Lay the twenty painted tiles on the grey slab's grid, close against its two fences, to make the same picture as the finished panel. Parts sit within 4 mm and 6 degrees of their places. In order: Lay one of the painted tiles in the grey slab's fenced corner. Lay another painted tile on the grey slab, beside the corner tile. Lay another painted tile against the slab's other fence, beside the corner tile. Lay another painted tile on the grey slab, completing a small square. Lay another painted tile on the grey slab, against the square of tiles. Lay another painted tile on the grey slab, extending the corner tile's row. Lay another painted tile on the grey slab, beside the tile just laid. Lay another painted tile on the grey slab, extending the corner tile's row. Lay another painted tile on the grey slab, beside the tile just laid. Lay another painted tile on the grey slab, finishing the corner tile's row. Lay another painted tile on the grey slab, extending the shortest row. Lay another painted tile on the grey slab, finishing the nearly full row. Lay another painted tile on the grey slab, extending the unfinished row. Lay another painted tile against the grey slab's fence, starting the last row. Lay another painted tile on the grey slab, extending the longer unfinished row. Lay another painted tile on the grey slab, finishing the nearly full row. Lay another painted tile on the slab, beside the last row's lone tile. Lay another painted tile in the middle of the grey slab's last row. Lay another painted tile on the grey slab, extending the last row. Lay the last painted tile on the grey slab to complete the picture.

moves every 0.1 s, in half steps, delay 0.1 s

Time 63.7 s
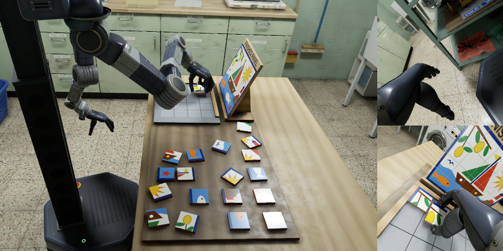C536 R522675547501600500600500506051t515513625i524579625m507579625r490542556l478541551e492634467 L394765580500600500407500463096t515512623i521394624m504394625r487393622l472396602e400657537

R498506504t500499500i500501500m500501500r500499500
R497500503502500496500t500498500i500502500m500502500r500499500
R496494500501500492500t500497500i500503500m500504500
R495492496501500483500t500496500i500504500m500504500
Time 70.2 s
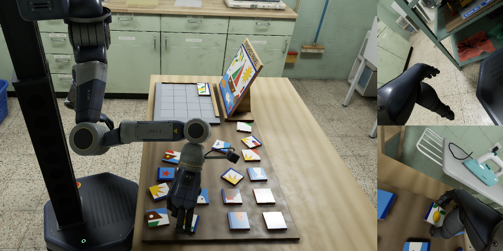C536 R509679377500600500474500403058t515510625i524583625m506583626r490541566l479539560e440643413 L394765580500600500407500463096t515512623i521394624m504394625r487393622l472396602e400657537

Rt500504500i500495500m500495500e495498496
Rt500504500i500495500m500494500
Rt500504500i500495500m500494500
Rt500502500i499499500m500499499
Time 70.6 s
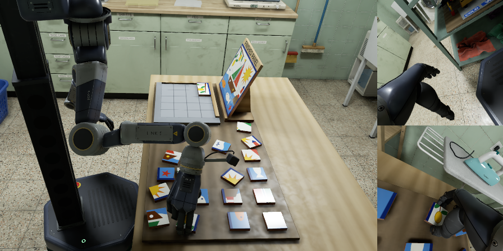C536 R510679376500600500474500403052t515512625i524579625m506579626r490541566l479539560e440642413 L394765580500600500407500463096t515512623i521394624m504394625r487393622l472396602e400657537

R497498501t500507500i499498500m500498499r500500498l500500499
Rt500512499i499497500m500496499r500500497l500500497
Rt501513499i500495500m500495499l501500497
Ri500493499m500493498r500500497
R500486506501498498500t501512498m500492498r500500497l501501497
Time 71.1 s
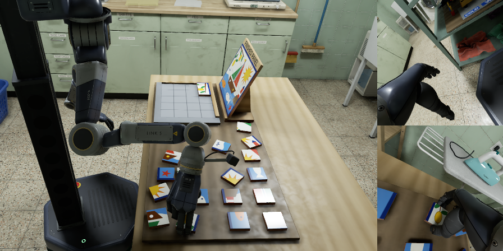C536 R510679376500600500474500403051t515513625i524579626m507579626r490540564l479539557e440642413 L394765580500600500407500463096t515512623i521394624m504394625r487393622l472396602e400657537

R502464512501494498500
R508444527498486499500m499493499r500500497
R518438551498474499500m499494499r500500497l500500498
R526450578500460500500e505492493
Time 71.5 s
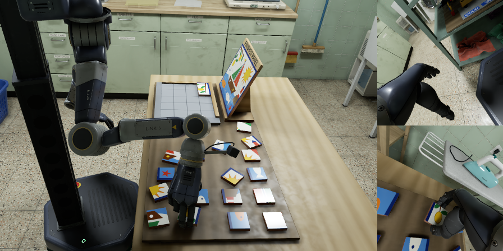C536 R511671381501600500482500402050t515513624i524578625m506578625r490540560l479540554e440641412 L394765580500600500407500463096t515512623i521394624m504394625r487393622l472396602e400657537

R533472602500450500500r500501497l500500498e503498499
R534488616500446500500e505506509
R531496623500444500500e508510512
R525498627500444500500t500513499m500494499r499501499l500501499e511508511
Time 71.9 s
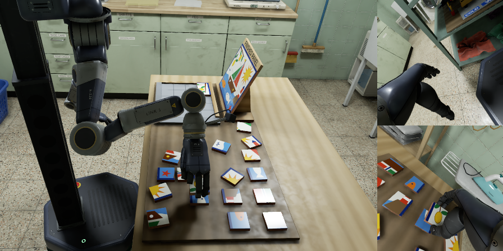C536 R519666403501600500519499402050t515513624i524578625m506578625r491541557l479540552e441642413 L394765580500600500407500463096t515512623i521394624m504394625r487393622l472396602e400657537

R521498628502446501500e515508511
R515498627502450501500e521506513
R509498629500452500500r500501499l500501499e527504513
R505498630500454500500e533504514
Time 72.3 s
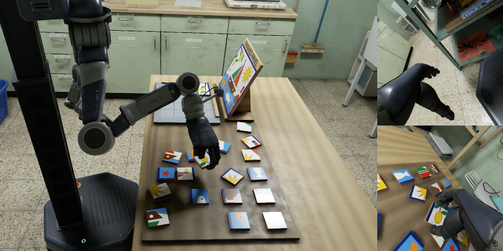C536 R523666431500600500556500417050t515513624i524578625m506578625r490542557l479541551e446643415 L394765580500600500407500463096t515512623i521394624m504394625r487393622l472396602e400657537

R500498630502456501500e541506517
R494498630503458499500e545504521
R490500628501460498500e549504527
R489500627500460500500e555502534
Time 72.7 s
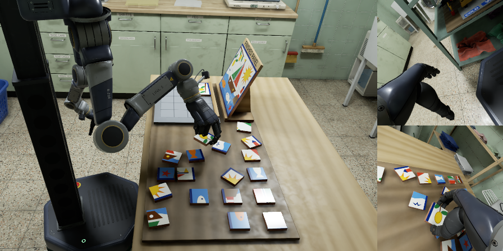C536 R523666459500600500580500440050t515513624i524578625m506578625r490543556l478542551e456644420 L394765580500600500407500463096t515512623i521394624m504394625r487393622l472396602e400657537

R486498628500462500500e559502541
R482498627502466501500e561500551
R480498628502468501500e561500557
R478498627501470498500e561496566
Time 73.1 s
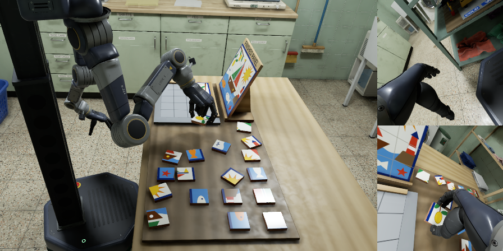C536 R520666487500600500593500464050t515513624i524578625m506578625r490543556l478542551e470644431 L394765580500600500407500463096t515512623i521394624m504394625r487393622l472396602e400657537

R476498626501472498500e559492572
R473498627502474501500e556490579
R473498627502474501500e550486588
R473498627501476498500e544482592
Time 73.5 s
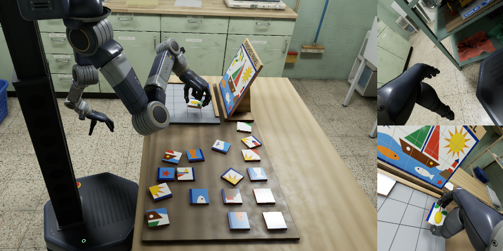C536 R515666515500600499599500484050t515513624i524578625m506578625r490543556l478542551e483641449 L394765580500600500407500463096t515512623i521394624m504394625r487393622l472396602e400657537

R473498627503480499500e538478598
R475500624502482501500e529474598
R477500618502484501500e521472597
R481502605501488498500e510474586
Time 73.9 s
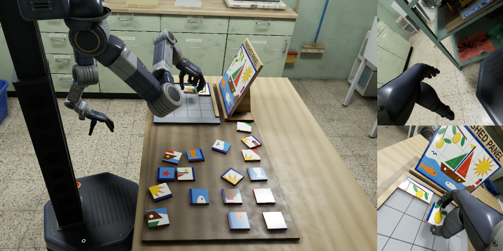C536 R510666542500600499600500499050t515513624i524578625m506578625r490543556l478542551e489636470 L394765580500600500407500463096t515512623i521394624m504394625r487393622l472396602e400657537

R484508586501490498500e501480570
R489512563e497486549
R494512536502496501500
R497508518
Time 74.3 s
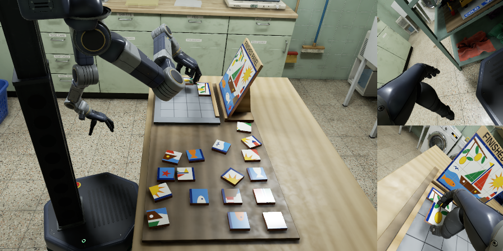C536 R507668560500600499600500505050t515513624i524578625m506578625r490543556l478542551e489632482 L394765580500600500407500463096t515512623i521394624m504394625r487393622l472396602e400657537

hold
R499500497
hold
hold
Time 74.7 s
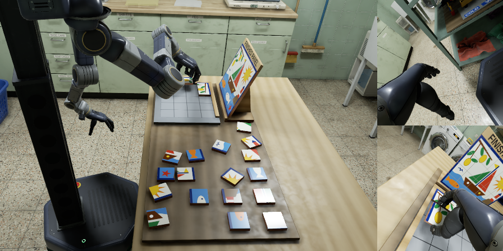C536 R507669561500600500600500505050t515513624i524578625m506578625r490543556l478542551e489633483 L394765580500600500407500463096t515512623i521394624m504394625r487393622l472396602e400657537

hold
hold
R500500496
Rt502513499
hold
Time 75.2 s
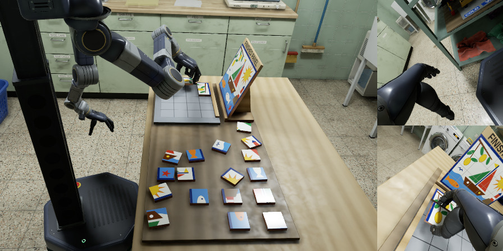C536 R507669560500600500600500505050t515513624i524578625m506578625r490543556l478542551e489633482 L394765580500600500407500463096t515512623i521394624m504394625r487393622l472396602e400657537

hold
R498510499
R497522501
R499526502
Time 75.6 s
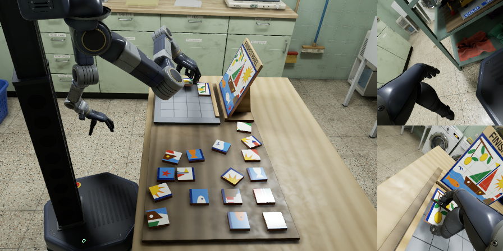C536 R507673561500600500600500505050t516513624i524578625m506578625r490543556l478542551e488634482 L394765580500600500407500463096t515512623i521394624m504394625r487393622l472396602e400657537

R499522502t500510499i499495499m500495499
R499514502t500503500i500498500m500498500
R497506501501500498500t500499500i500501500m500501500
R497500501502500494500t500498500i500502500m500502500
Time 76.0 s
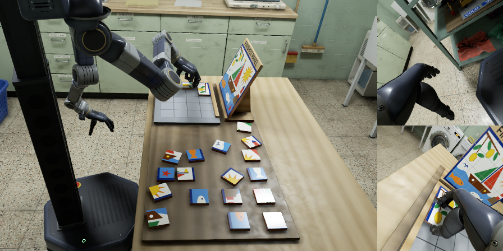C536 R507676561500600500600500505052t516512625i524579625m506579626r490543556l478542551e487635482 L394765580500600500407500463096t515512623i521394624m504394625r487393622l472396602e400657537

R496496498502500490500t500497500i500504500m500504500
R496490494501500483500t500496500i500504500m500504500
R496490490500500478500t500496500i500506500m500506500r500500503l500499503
R501492492502500479500t500498500i500504500r500499504
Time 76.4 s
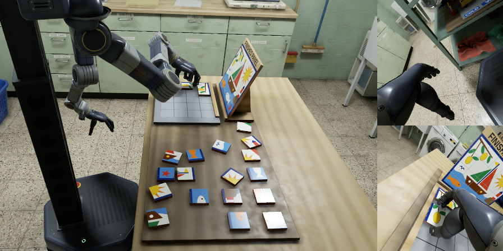C536 R507674561512599501599488505061t515508625i524584625m506583626r490542556l478541551e487636481 L394765580500600500407500463096t515512623i521394624m504394625r487393622l472396602e400657537

R510494496501500483500r500498507l501498506
R519496501500500489500r500499504l500499503e510490502
R524498504r500500504
R524498504r500500502l500500502
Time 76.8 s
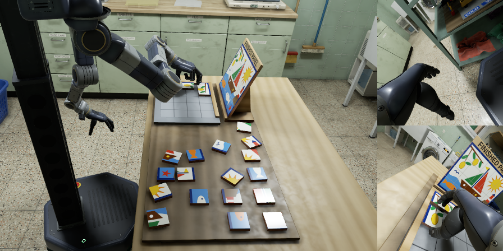C536 R511673561520598501598480505064t515507624i524586625m506586626r490541563l478540556e488634481 L394765580500600500407500463096t515512623i521394624m504394625r487393622l472396602e400657537

R516498502t500501500r500500502
R506500500r500500502
R501500498r500500502l500500502
hold
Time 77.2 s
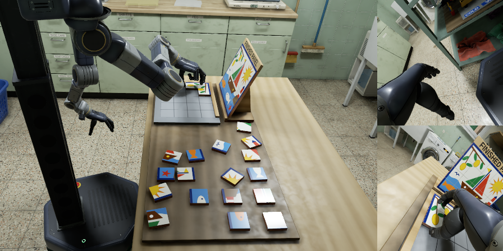C536 R514674561520598501598480505064t515507624i524586625m506586626r490541566l478539559e488634481 L394765580500600500407500463096t515512623i521394624m504394625r487393622l472396602e400657537

Rr500499501
R498498499t499502500l501500501
R492498499
R488492497
R492474492500500504500t500501500
R501456483499500508500t501500500
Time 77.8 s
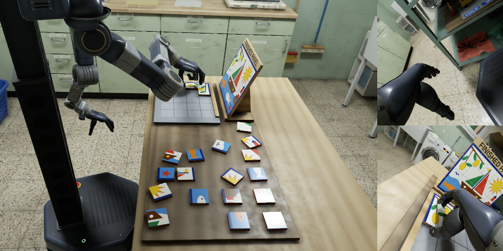C536 R512672561520598501598480506063t514508624i524586625m506586626r490540566l479539560e488634481 L394765580500600500407500463096t515512623i521394624m504394625r487393622l472396602e400657537

R512462460499498513500
R523480434500496515500t500499500e513502436
R531492409499496517500e509510411
R533496388498496516500e495516396
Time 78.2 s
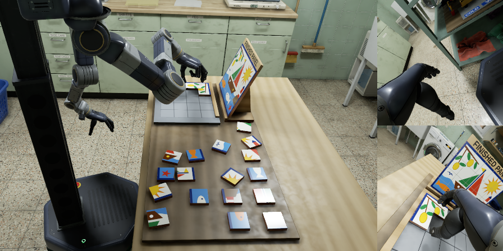C536 R516666551510599501599490507063t515508624i524586625m506586626r490540566l479539560e491634468 L394765580500600500407500463096t515512623i521394624m504394625r487393622l472396602e400657537

R531500377498498514500e480520390
R532500375498502510500e471518391
R532500375498504506500e460514397
R534498376499506502500e452510402
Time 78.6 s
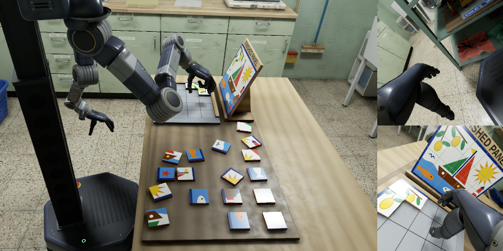C536 R523666524501600500600499508064t515508624i524586625m506586626r490540566l479539560e485638444 L394765580500600500407500463096t515512623i521394624m504394625r487393622l472396602e400657537

R541498379500508500500e450506410
R552500383500510500500e455500425
R569498395500512500500e472490443
R585498410498514499500e493482465
